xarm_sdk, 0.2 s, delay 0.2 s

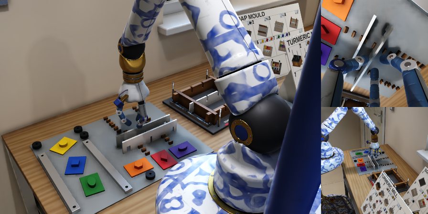R 495 -87 73, -1 0 -100, 98 -19 -1, 24, tips 0 -21 146, 17 10 147, -17 10 147. Base. Camera -131 470 662, 57 -62 -54, -73 -68 1
arm.set_servo_cartesian([495.2, -87.0, 72.6, -179.2, -0.1, 79.2])
arm.set_gripper_position(145)
arm.move_thumb(0.0, -20.5, 146.4)
arm.move_index(17.2, 9.9, 146.8)
arm.move_middle(-17.4, 10.1, 146.8)
base.move(0.0, 0.0, 0.0)

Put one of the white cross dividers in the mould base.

arm.set_servo_cartesian([494.8, -86.6, 50.5, -179.3, -0.1, 79.2])
arm.set_gripper_position(147)
arm.move_thumb(0.0, -20.4, 146.4)
arm.move_index(17.0, 10.4, 146.9)
arm.move_middle(-17.7, 10.2, 146.9)
